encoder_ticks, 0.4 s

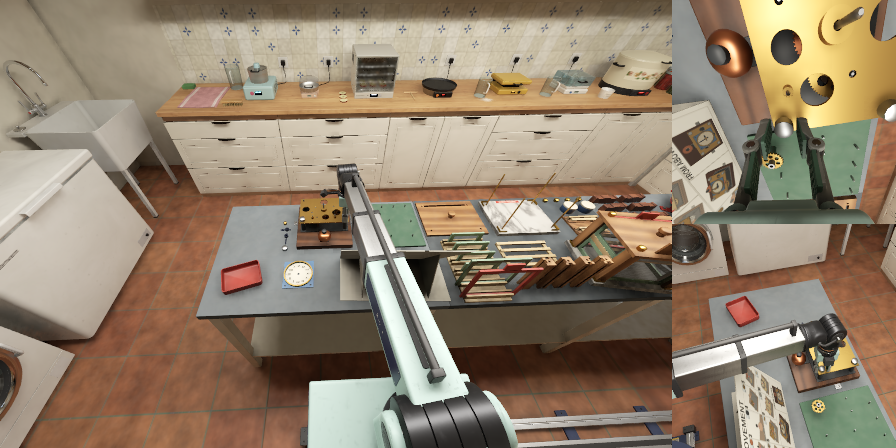R joints -7 85 149 150 0 -85 105, 800 92 109, 0 0 -100, 99 -15 0, 32. Torso joints 711. Base. Head -2 48. Camera 34 167 900, 67 -3 -74, -4 -100 0
1968,3017,149,150,2048,1077,3247,32,711,0,0,2048,2020,2590

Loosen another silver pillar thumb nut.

1968,3017,149,150,2049,1077,3355,0,711,0,0,2048,2020,2590
